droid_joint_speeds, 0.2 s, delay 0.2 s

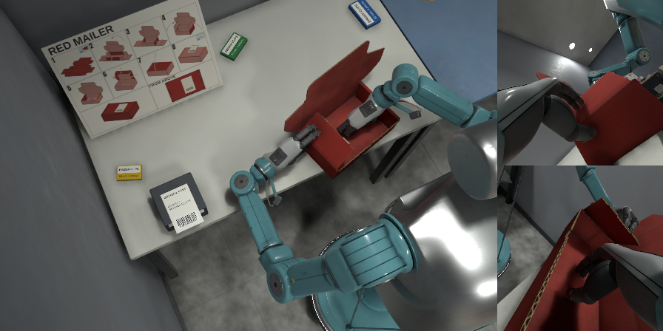R joints 33 14 -39 94 54 -78 -52, 425 -16 798, 7 2 -100, -4 100 1, 36, tips 15 21 125, 21 72 126, 4 72 125. L joints 11 24 -7 83 125 -73 -100, 427 136 866, 23 -85 -48, -12 46 -88, 50, tips 15 -14 124, 21 -80 125, 4 -78 124. Torso joints 301. Base. Camera 19 512 2122, 31 -14 -94, -42 -91 0

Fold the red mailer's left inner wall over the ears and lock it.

[0.00, 0.00, 0.00, 0.01, 0.00, 0.00, 0.00, 0.78, 0.000, 0.000, 0.000, 0.000, 0.000, 0.000, 0.000, 0.000, 0.000, -0.11, 0.03, 0.01, 0.25, -0.14, 0.23, 0.05, 0.53, 0.000, -0.020, 0.000, 0.005, 0.026, 0.001, 0.001, 0.021, -0.001, 0.000, 0.000, 0.000, 0.00]
